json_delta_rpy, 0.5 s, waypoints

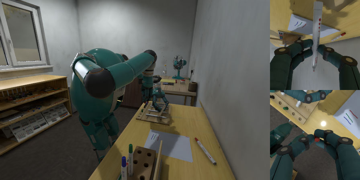R 351 -133 185, -9 19 -98, 63 -75 -21, 0, tips 0 -9 146, 12 7 146, -12 8 147. L 442 -73 109, 33 -74 -58, 90 43 -4, 7, tips 0 13 145, 12 -11 146, -12 -11 146. Base. Camera 501 -767 428, -30 91 -28, 95 32 1

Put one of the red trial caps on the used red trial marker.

{"right": {"position": {"x": 80.8, "y": -36.6, "z": 10.1}, "rotation": {"roll": 4.0, "pitch": 6.0, "yaw": -16.6}, "thumb": {"thumb_x": 0.0, "thumb_y": 3.5, "thumb_z": -1.3}, "index": {"index_x": 0.0, "index_y": 0.0, "index_z": -0.2}, "middle": {"middle_x": 0.0, "middle_y": -4.7, "middle_z": -2.0}}, "left": {"position": {"x": -11.8, "y": -49.7, "z": -21.3}, "rotation": {"roll": -12.0, "pitch": -7.7, "yaw": -4.4}, "grip": 0.00, "thumb": {"thumb_x": 0.0, "thumb_y": -24.1, "thumb_z": -12.2}, "index": {"index_x": 0.0, "index_y": 19.9, "index_z": -9.9}, "middle": {"middle_x": 0.0, "middle_y": 19.8, "middle_z": -9.9}}}
